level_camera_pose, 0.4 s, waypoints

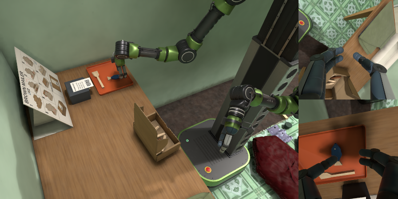R -129 953 1014, 1 100 -3, 40 -3 -91, 47, tips 0 -33 130, 12 31 131, -12 31 131. L 349 842 474, -16 91 -39, -34 -42 -84, 23, tips 0 21 146, 12 -20 147, -12 -20 147. Base. Camera 1019, 4 76 65, 100 -5 0
R468738503501600497540497409047t500500500i500500500m500500500 L587710369484591461466458416023t500500500i500500500m500500500 B500500500

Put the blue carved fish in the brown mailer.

R460739513500600499536499407047 Li500499500m500499500
